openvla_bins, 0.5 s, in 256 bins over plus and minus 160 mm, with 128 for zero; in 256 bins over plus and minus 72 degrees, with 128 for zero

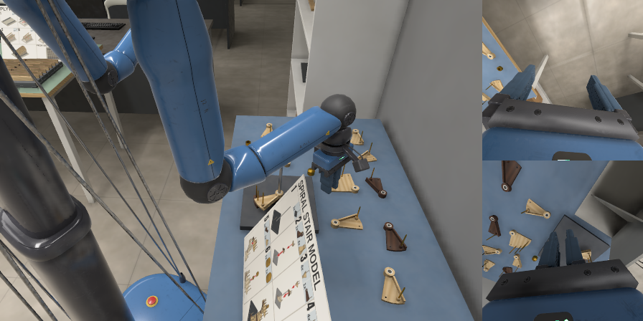R 229 64 849, 9 76 64, -77 47 -44, 16. L -289 -295 1223, 2 77 64, -81 -36 46, 94. Base. Camera 1544, -2 -77 -64

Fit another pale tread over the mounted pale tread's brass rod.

164 161 105 154 168 176 43 128 128 128 128 128 128 255 128 128 128
